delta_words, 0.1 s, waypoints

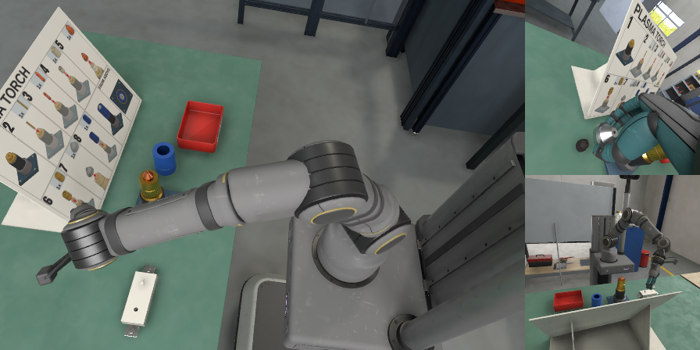R -230 680 300, -1 100 0, -49 -1 87, 29, tips 13 16 104, 17 59 105, 3 58 106. Base. Camera 815, 10 82 56, 99 -12 0

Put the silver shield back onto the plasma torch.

R right 27 up 59 away 47 cw 9 close 15t501513497i500492498m500495499 B500500500
